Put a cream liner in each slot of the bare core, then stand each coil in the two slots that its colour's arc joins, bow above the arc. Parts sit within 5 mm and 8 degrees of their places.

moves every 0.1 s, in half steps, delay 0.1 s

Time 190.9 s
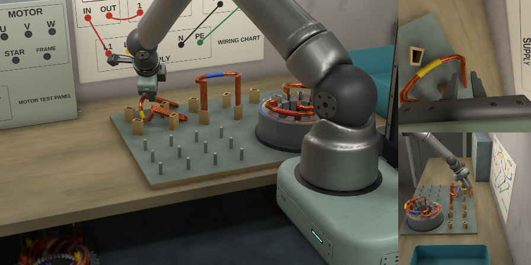C525 R464670672506581558505441581024e509563589

R484496499498520474500
R482494496499520472500
R480494496499520472500
R482494498499520472500
R482494496499520472500
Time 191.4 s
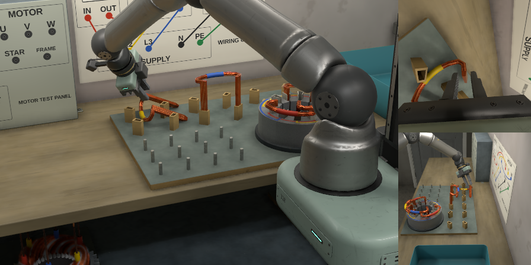C525 R459668672536577553506442581024e499576590

R485494495499516477500
R489496496499512483500
R496498501499508489500
hold
R500498500
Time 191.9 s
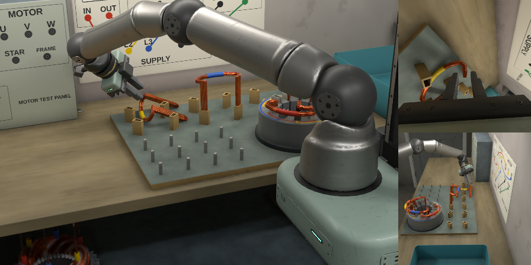C525 R456667671554570546506442581024e491596590

hold
R501502503
R510510508499498502500
R517520514497498503500
R518522514
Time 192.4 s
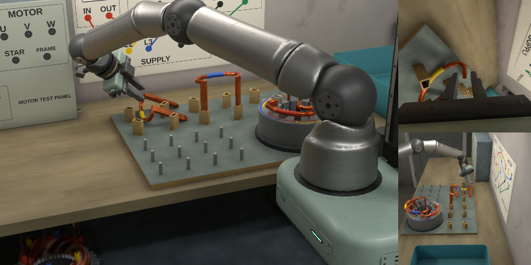C525 R458669672553571546505442582024e491596590

R517520514
R510512508500498500500
hold
R500500500
R500500500500500500477
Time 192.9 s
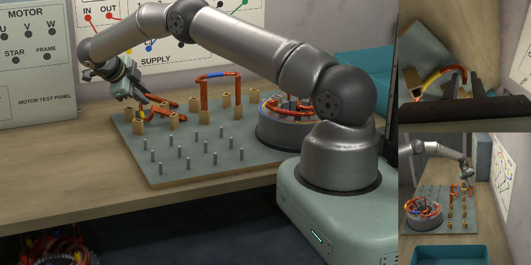C525 R461672674553571546505443582024e493596592

hold
hold
hold
R500494500500502500500
R509470499501504504500
R518440495499508508500
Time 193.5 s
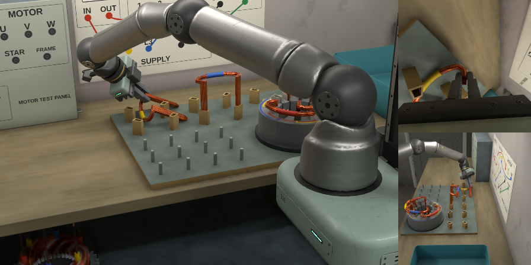C525 R461672674553572546506443582010e493593592

R533416490499516515500
R540408486500520519500
R545402485500522519500e554404494
R547402486498522518500e556414495
R549406486498524518500e557418487
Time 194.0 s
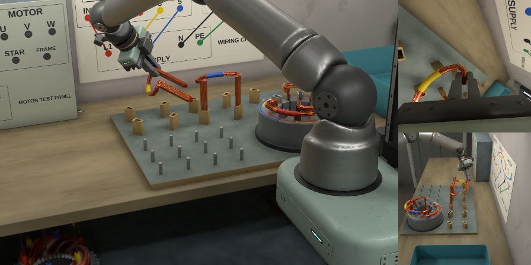C525 R469651672548578540525444579010e503572591

R554408484500524519500e559420481
R569428480500522519500
R587452478500522521500
R598474475500522521500
R601492474500522519500
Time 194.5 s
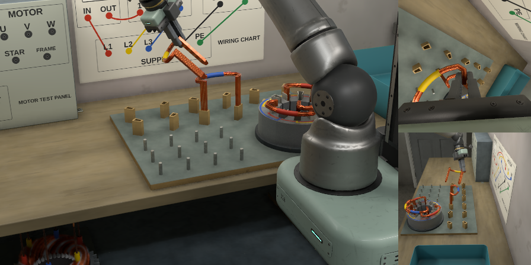C525 R487630667540587530552452571010e521550585

R604500473500522519500
R601502474500522521500
R601502474500522521500
R596504476502524520500
R582502480506526519500
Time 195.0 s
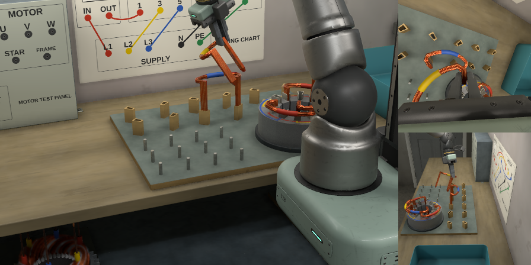C525 R515630660527593524574463557010e539535575

R571500483513526519500
R568500486515526519500
R568500486515528519500
R565500487515528519500
R566500486515528519500
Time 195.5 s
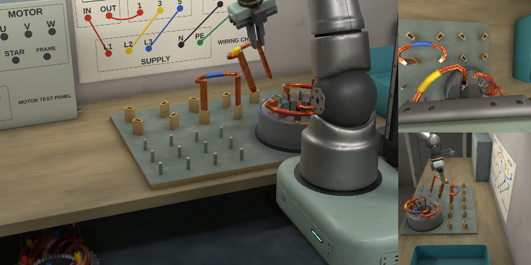C525 R536631655517594530591474532010e550527565

R568498486514528521500
R567500488514526521500
R568504486515526519500
R563508487515528519500
R547516490513524517500
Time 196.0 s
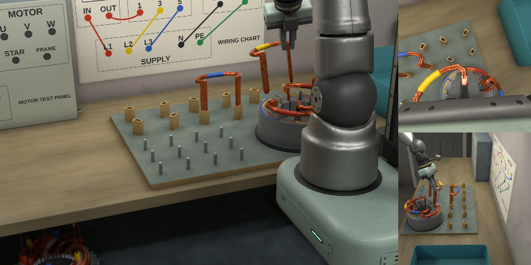C525 R554631652508591540599490504010e557524556

R527524494509518511500
R511518499504510506500
R502504501501502503500
R500498500
hold
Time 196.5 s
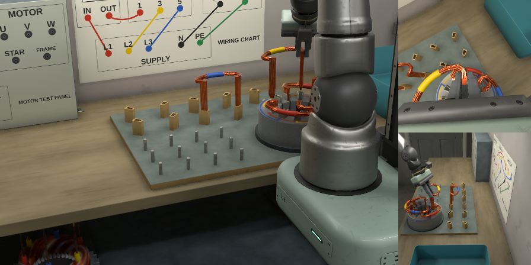C525 R562635650505588546599499490010e559523555

R500500500501500503500
R503504499501500504500
R505508497502498507500
R503514497
R501516498
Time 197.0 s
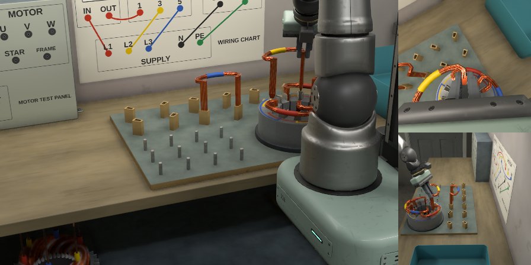C525 R562636650503588547600502490010e561524556

R496516499
R497516497501500498500
R495522496504500495500
R495534496
R497548497499500497500
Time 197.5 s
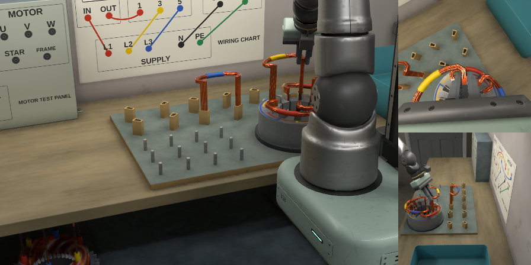C525 R562641650504587549600500491010e558525560

R499556497
R498556499
R499550497
R499540497
R499532497
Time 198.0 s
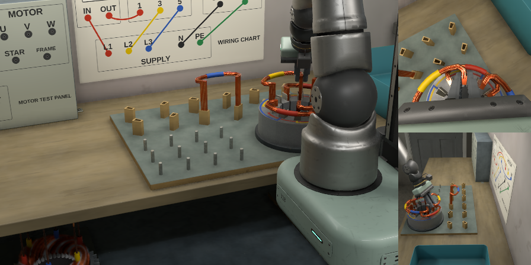C525 R562653650505587548600500490010e555528568

hold
hold
hold
R500506500497500501510
R500506500497500501509
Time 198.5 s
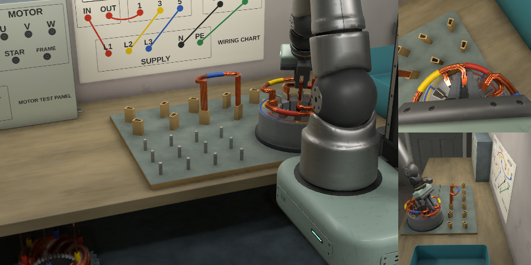C525 R562656650505587548600499491010e554530571

R498504499500500500500
hold
R499498497
R501480496
R496462494497502501504
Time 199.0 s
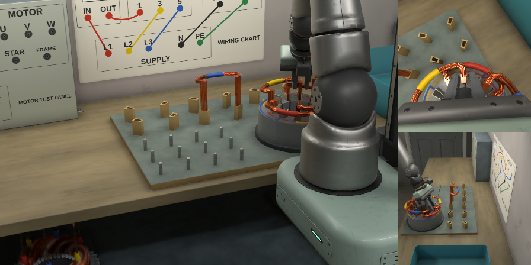C525 R562656650505588548600499490019e554530571

R473462504487506502500e506490477
R448470519475508505500e497502501
R432474528469512505500e489512522
R424476528467512506500
R427478529467512506500
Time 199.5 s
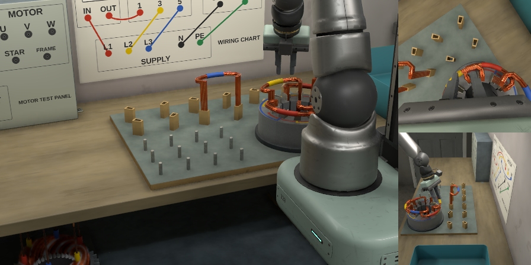C525 R550647653505595530599500483023e554529569

R429476530467512506500
R433478525466512508500
R436482521465514510500
R439488520467514510500
R442496517468512508500
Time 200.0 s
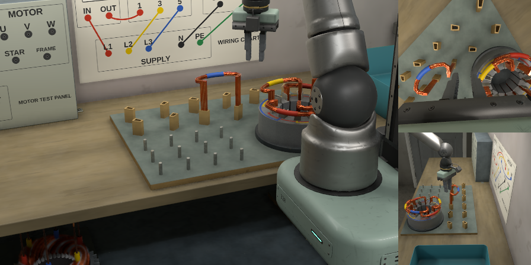C525 R531641661500600498596500471023e549537583

R458512507472510508500
R473524498479508508500
R489518496
hold
R500500500500500500500
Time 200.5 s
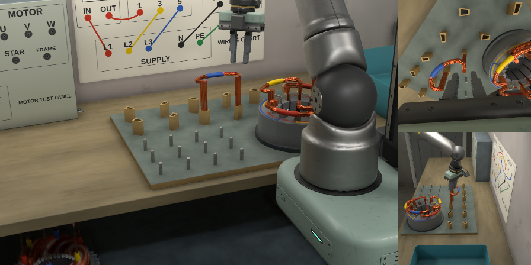C525 R523644662493598480593499464023e546548594

hold
hold
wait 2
R499520496
R498538493
R496544492
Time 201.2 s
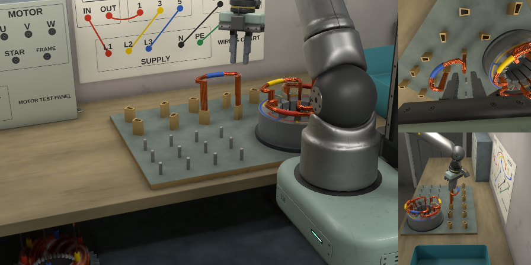C525 R522647661493598479593499464023e545549595

R498538493
R498534493
R498528493
R499516496
hold
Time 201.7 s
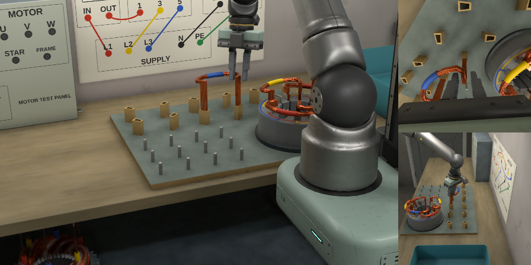C525 R522656660493598479593499464023e544551597

R500500500
R500500500500500500477
hold
hold
hold
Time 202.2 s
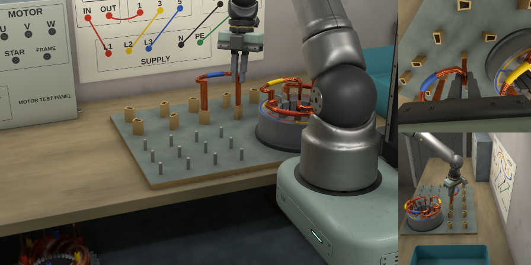C525 R522656659494598479593499465010e544551597

R499496502
R499478502499500502500
R498456499
R498436499
R500424500499498502500e516474476
R510426495499486502500
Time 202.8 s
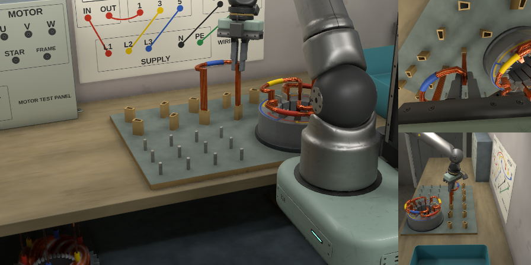C525 R522646659493598479594499465010e545548594

R519438485499472502500
R521444481499464502500
R525444483500462500500
R526446483500462500500
R528448480500464500500
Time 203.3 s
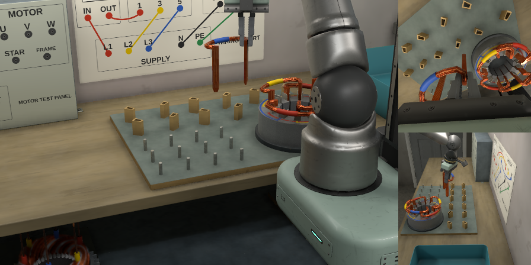C525 R527629655499598478600499493010e549541587

R533456475499464502500
R539466471499464502500
R541484471500464500500
R540500473500462500500
R535506476499462502500
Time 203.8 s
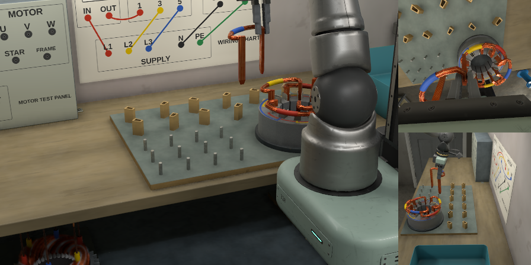C525 R537621648507598479596499528010e553534578

R530506480499464502500
R524510485500464500500
R521514488500466500500
R514520490500468500500
R508522494499470502500
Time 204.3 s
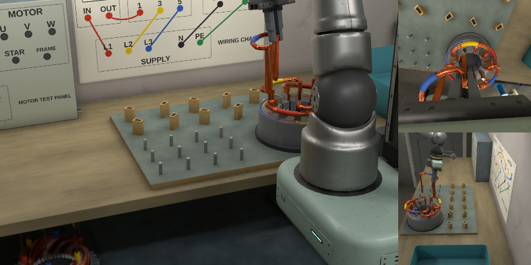C525 R545625644513598483581500559010e556531573

R503524499499470502500e508502507
R502524501500470500500
R502522501500474500500
R500518500499478502500
R500510500
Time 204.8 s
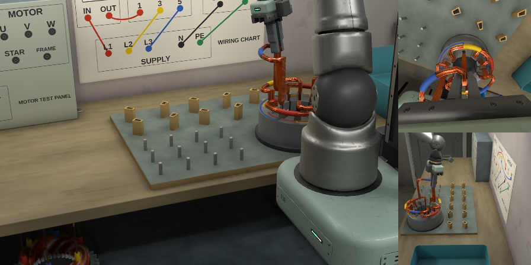C525 R545632643516598488560500580010e557531574

R500502500498496499500
hold
hold
R504504501497500503500
R505510504496500507500
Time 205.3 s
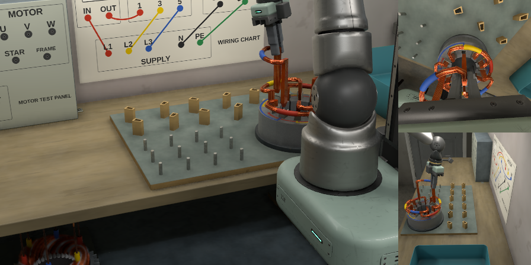C525 R545632643517598488558500581010e557531574

R505514504496500505500
R502514501
R499516497502500501500
R500518494
R500522494504500499500
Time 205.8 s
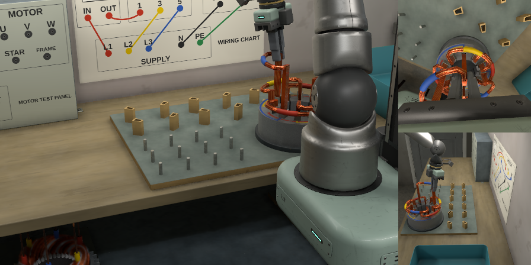C525 R546637643514598487558502581010e558532576

R500532494504500499500
R499544496
R501554498
R500556500
R501550498498500499500
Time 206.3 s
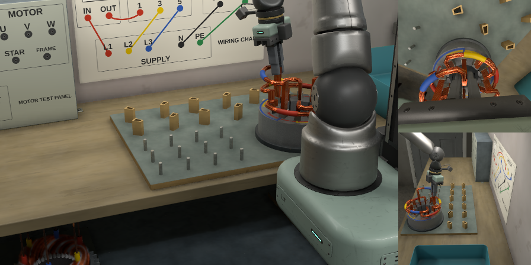C525 R546648643515598489558500581010e556535580

R501540498
R500530500
R500518500
hold
hold
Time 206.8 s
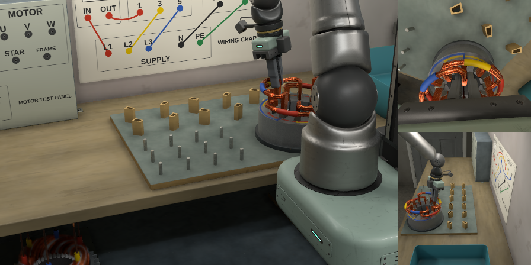C525 R546653643516598489558500581010e555537583

hold
R501506498499500502510
R501506498499500502509
hold
hold
R499488502
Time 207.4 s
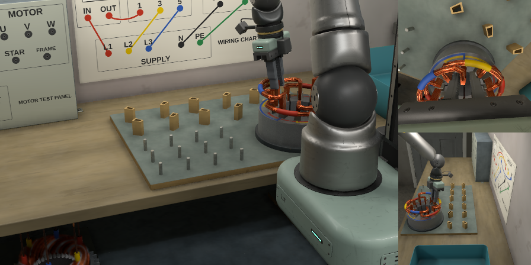C525 R546654643515598489558500581019e555537584

R497468501
R500444500500500500540
R505424497500500500540e515474461
R518414491500500500540
R535412484500500500531
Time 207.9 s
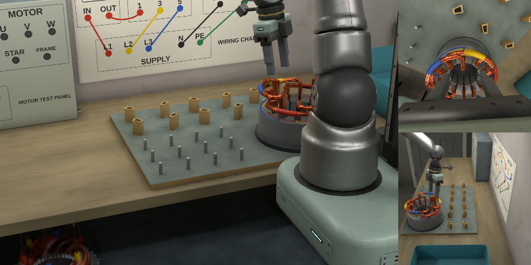C525 R547640643515598489558500581073e557533578

R538420481
R535438482
R525460489
R512484495
hold
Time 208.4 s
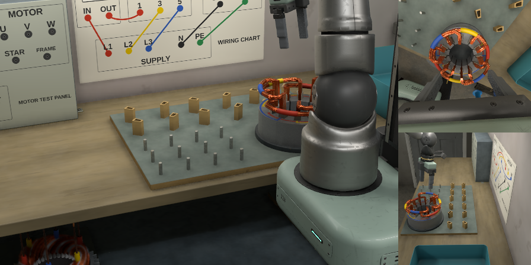C525 R555623639515598489558500581090e560527565

R500500500
hold
hold
hold
hold
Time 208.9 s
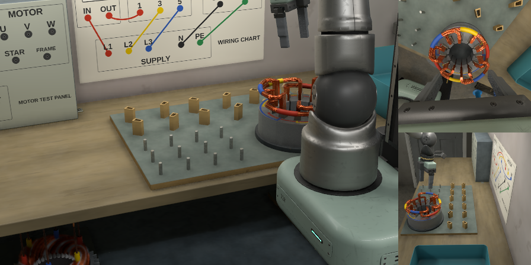C525 R555623638515598489558500581090e560527565

hold
hold
hold
hold
hold
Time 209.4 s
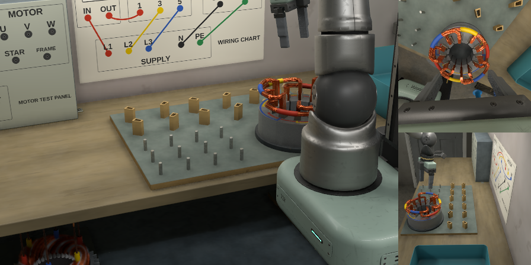C525 R555623638515598489558500581090e560527565

done
